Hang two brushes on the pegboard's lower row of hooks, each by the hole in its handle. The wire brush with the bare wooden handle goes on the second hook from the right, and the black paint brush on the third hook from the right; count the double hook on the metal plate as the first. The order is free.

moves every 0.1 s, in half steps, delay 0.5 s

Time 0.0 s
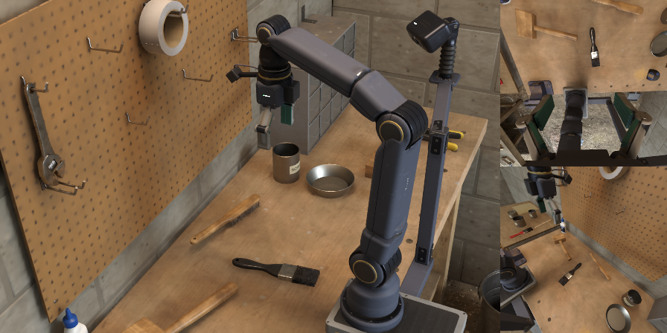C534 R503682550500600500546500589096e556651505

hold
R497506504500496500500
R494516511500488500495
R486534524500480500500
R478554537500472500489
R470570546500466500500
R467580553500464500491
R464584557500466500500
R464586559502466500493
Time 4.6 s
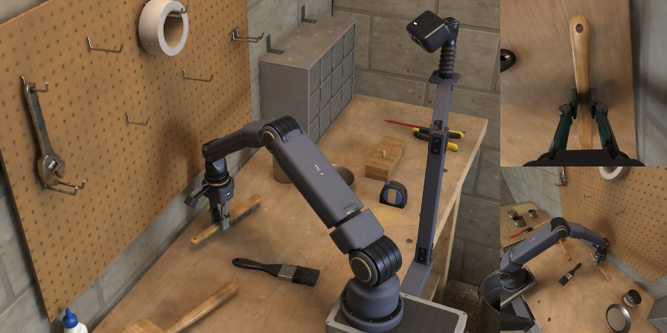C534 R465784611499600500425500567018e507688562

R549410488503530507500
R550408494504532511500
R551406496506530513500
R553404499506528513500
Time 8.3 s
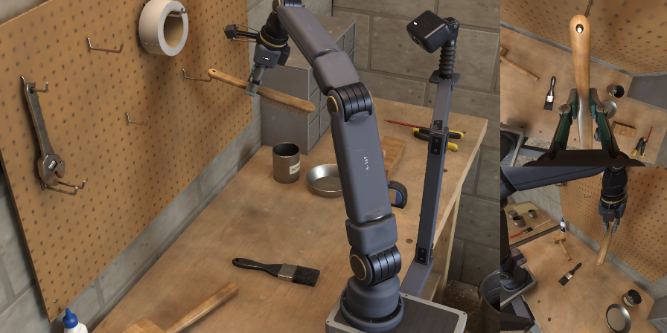C534 R490685611464591518511484598018e537656535

R485526508515500529500
R485524508515500529500
R483522507515500529500
R480520509515500529500
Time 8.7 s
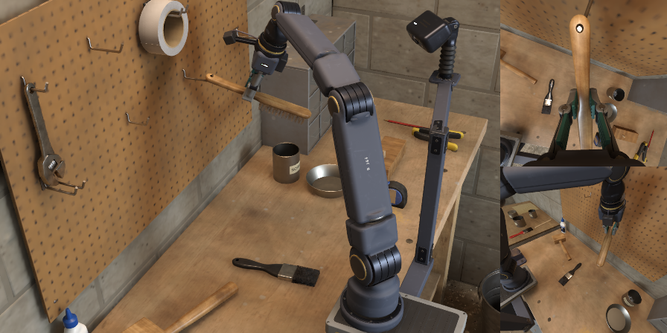C534 R488690612457588522512482598018e540654531

R480518509515500529500
R480516511516500527500
R478516511516500527500
R478514509513500529500
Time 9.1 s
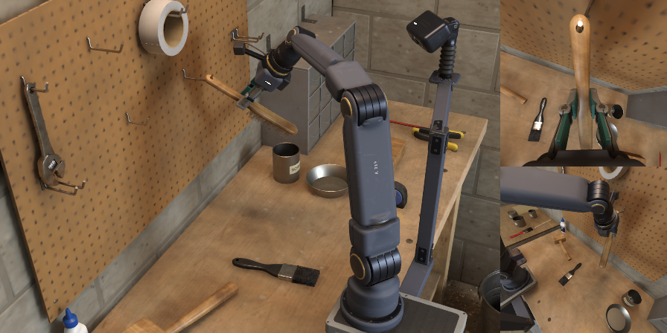C534 R484696614436570532518473595018e544653525

R479512507511502528500
R477512502505504529500
R476512498499506532500
R474510496494506534500
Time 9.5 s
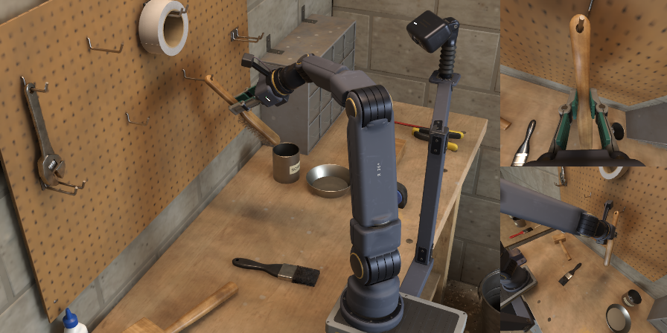C534 R479700616422549539525466591018e545653525

R474508496494504534500
R473506493494502534500
R475506494494502534500
R479504494490502525500
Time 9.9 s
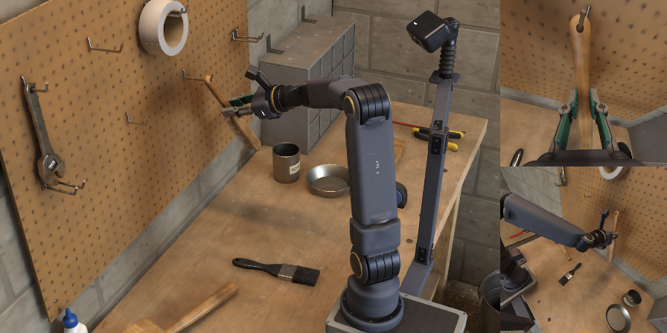C534 R475703617415531543534469589018e544654528

R481504495486502514500
R481502493484502510500
R483502493487500508500
R490500496491500505500
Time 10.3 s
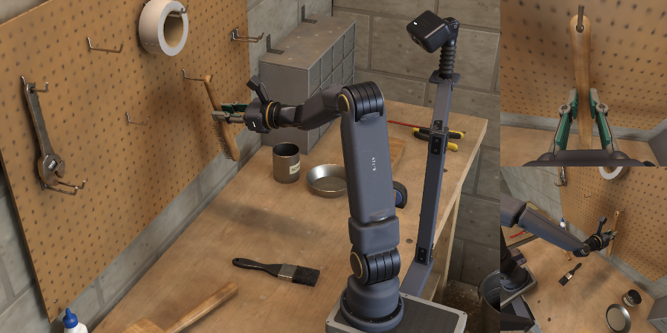C534 R469705616411511545543482589018e541655534

R496500499
hold
R500500500
R500500500500500502532
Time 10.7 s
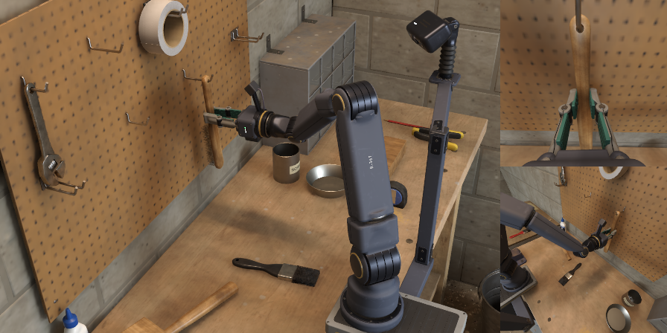C534 R465706615411506546546497589018e540656535

hold
R498500502500500500500
hold
hold
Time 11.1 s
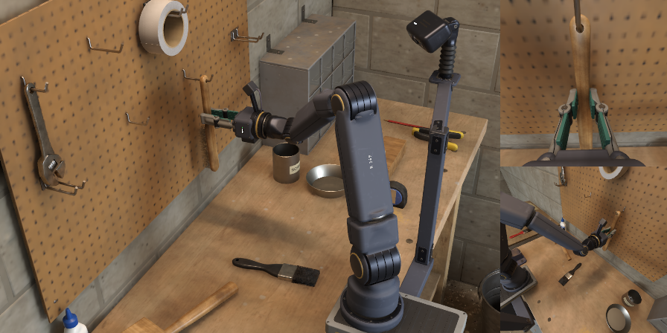C534 R464706614411506546546499589018e539656535

hold
hold
hold
hold
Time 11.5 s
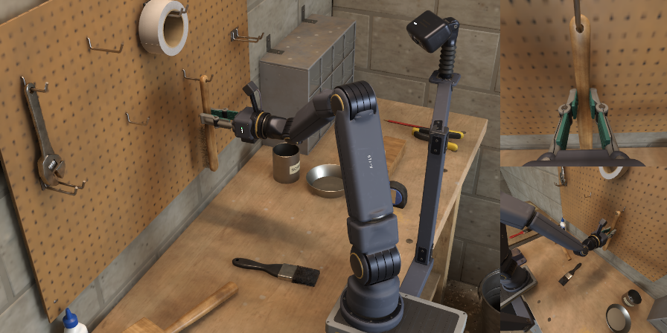C534 R463706615411505546546499589026e539656536

hold
hold
R509500493
R520500489
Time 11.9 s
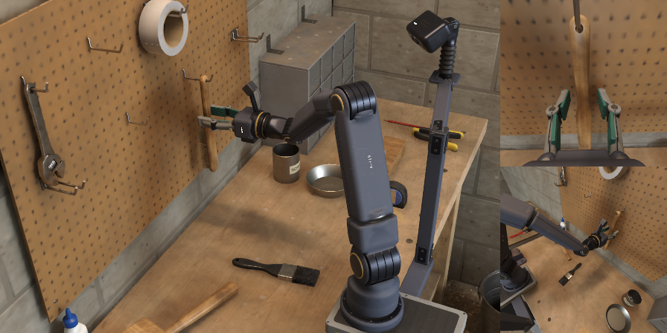C534 R463706614411505546546500589050e539656536

R529504485499500496500
R534510479495500491500
R534518479491500482500
R527524482488500476500
R521530485485500471500
R516532487483500469500
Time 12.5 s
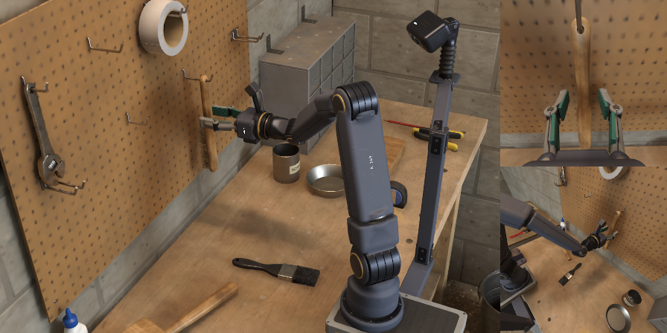C534 R467706612411506546546499589050e541655533

R514532486483500469500
R516532487483500469500
R516532489483500467500
R516532489483500467500
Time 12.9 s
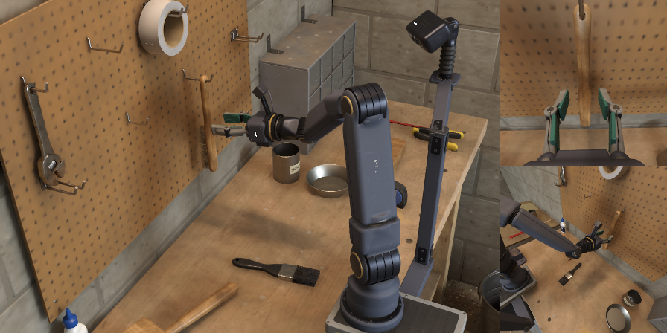C534 R473710608413522545546499589050e544653526

R516532487483500467500
R517534485483500467500
R517538485483500467500
R515544480483498467500
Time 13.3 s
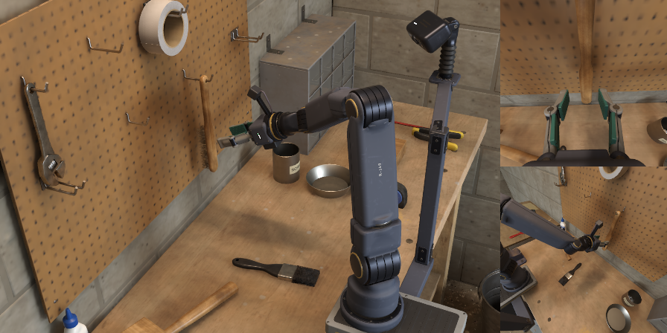C534 R477718605423550539545500589050e545652523

R519556473483498467500
R518568465484496465500
R517578458484494465500
R518582454484494465500
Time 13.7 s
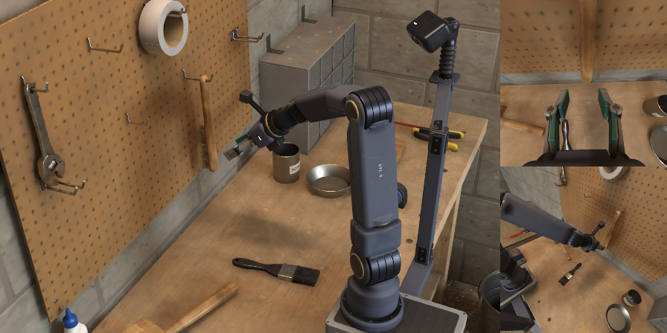C534 R480724603436569533545500589050e544652523

R518584454486494465500
R518584454486494465500
R518584454484494465500
R518584454485494467500
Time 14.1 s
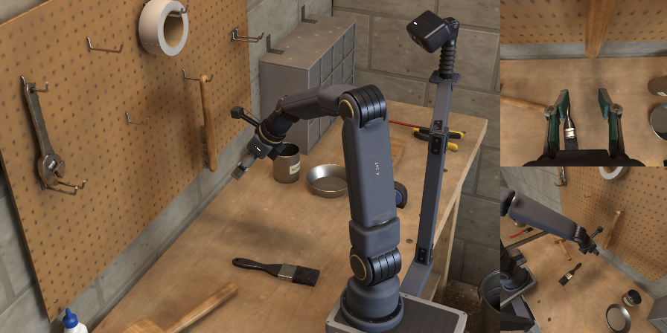C534 R484740595458589520542499591050e540653526

R515582456489494472500
R513580460489496478500
R512572465494498487500
R509562471497498493500
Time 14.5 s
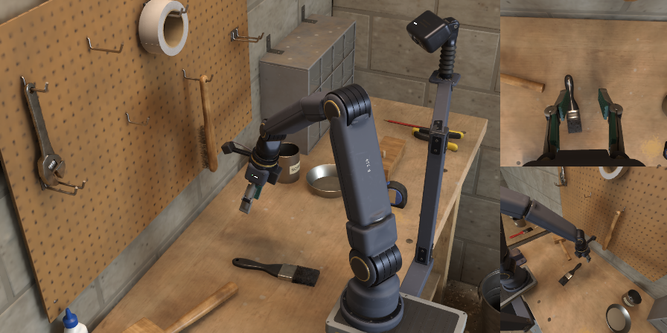C534 R488756586479597510539499592050e532656532

R507544483
R504528488
R501512494
hold
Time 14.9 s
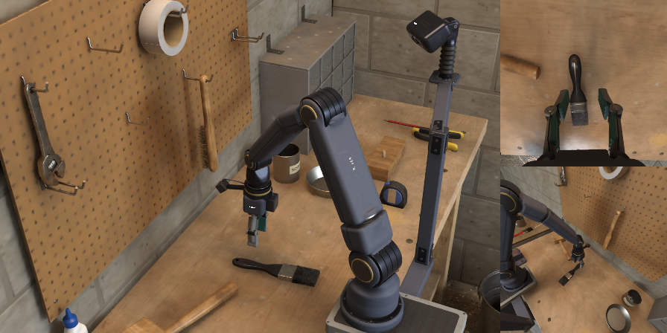C534 R491776576499600501535500594050e521662538

hold
R498516502500500500496
R498534502500500502488
R498534500
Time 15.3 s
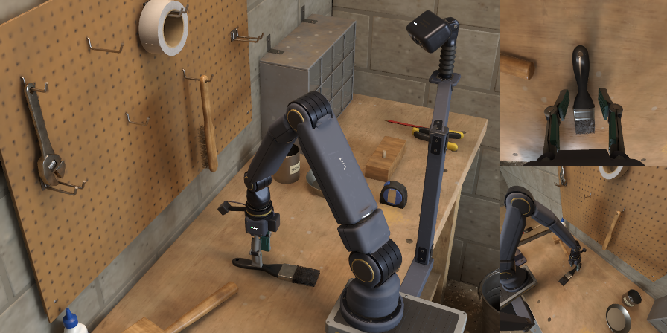C534 R492783573500600500534500594050e518664540

R500524500500500500460
R502514500500502500460
R500506500500502500460
R500502500500500500464
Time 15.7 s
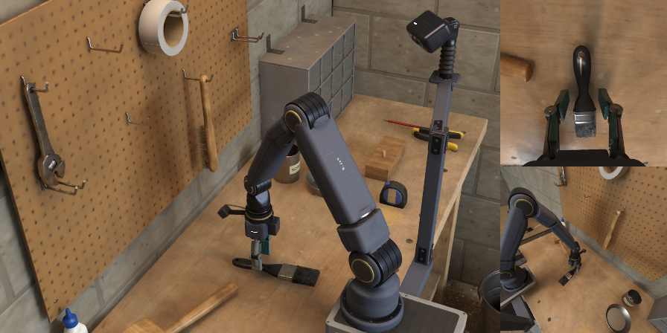C534 R492786573500600500534500594050e517666542

hold
hold
R500492500
R500478500
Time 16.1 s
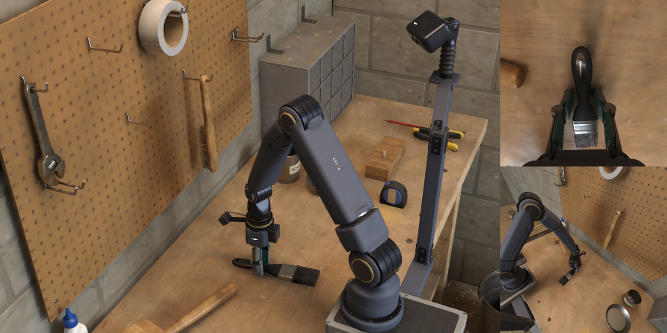C534 R492790573500600500535500594027e515668545

R496458497
R493438495502498502500
R485420491505498507500
R480408487505496509500
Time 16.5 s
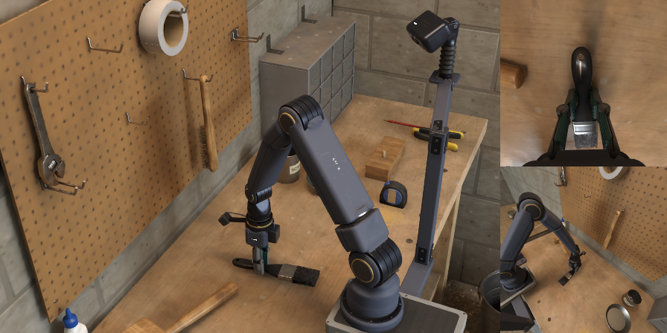C534 R492789573499600500535500594023e515668544

R475402482505496509500
R471400481506496511500
R471400481506496511500
R471400481506494511500
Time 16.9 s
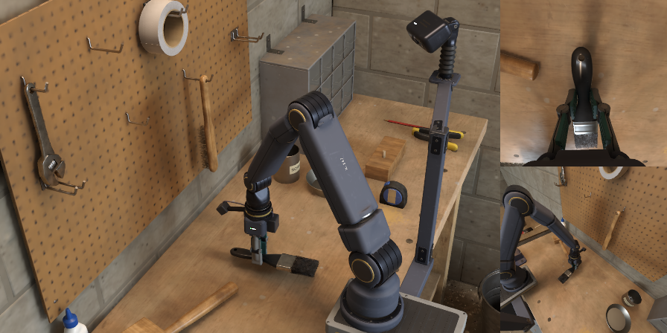C534 R490774572496600502534499594023e522661536

R471398481508494512500
R471398479506496511500
R469400479506496511500
R471400481506494511500
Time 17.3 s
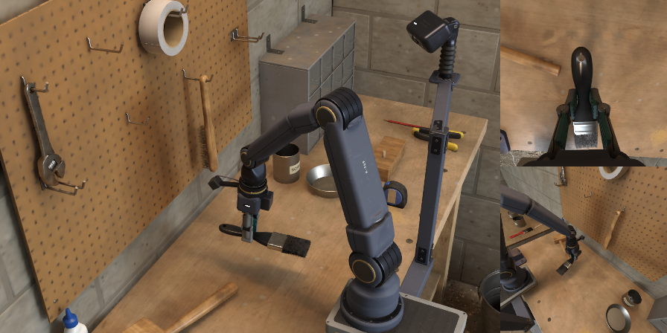C534 R484755568489599506531497595023e534654523

R471400481508494513500
R471400481508496513500
R471400481506496511500
R470400483506496511500
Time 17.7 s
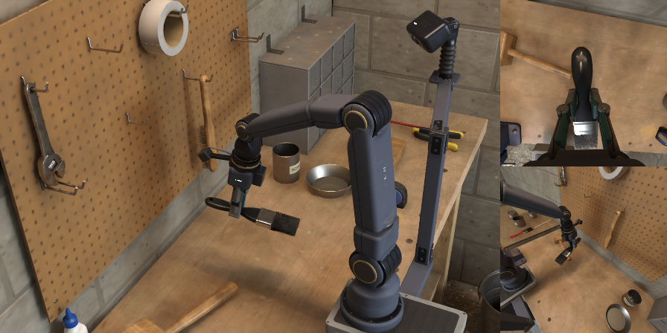C534 R478732563480597511528495596023e545651514

R468404486507496509500
R469410491505496509500
R472426499
R475442504501498504500
